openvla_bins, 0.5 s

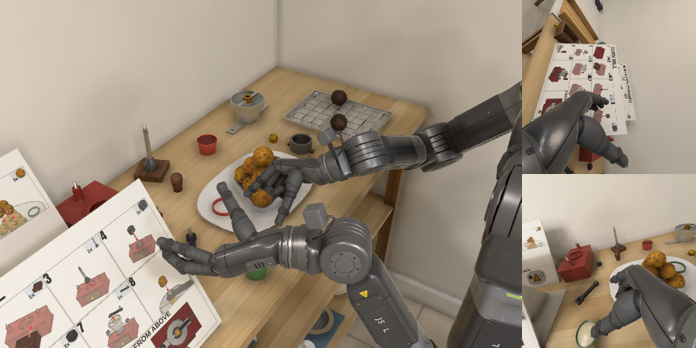R 5 59 1011, -62 79 4, -58 -49 65, 63, tips 15 -8 124, 15 97 126, 6 43 74, -10 40 66, -22 40 59. L -96 62 748, -70 -53 47, 69 -68 26, 96, tips 15 12 123, 21 -106 124, 4 -106 125, -13 -107 122, -28 -104 102. Base. Camera 772, -1 -80 -61

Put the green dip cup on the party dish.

125 179 112 129 114 117 169 128 128 128 128 128 128 128 128 128 128 128 128 128 128 128 128 128 128 128 128 128 255 128 128 128 128 128 128 128 128 128 128 128 128 128 128 128 128 128 128
